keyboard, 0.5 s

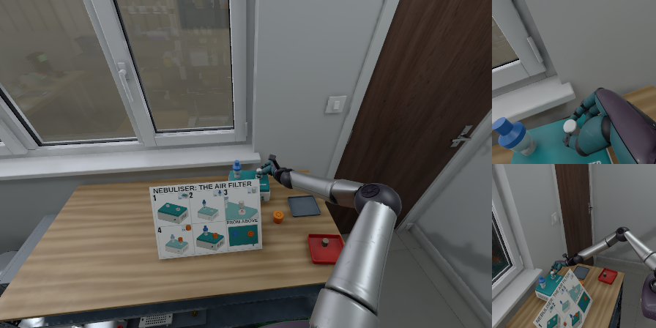R 69 695 783, -71 61 35, 43 -1 90, 11, tips 15 28 125, 16 62 125, 7 45 63, -10 43 56, -22 41 51. Base. Camera 1694, 0 64 77, 100 0 0

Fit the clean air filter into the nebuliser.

> d1 x11
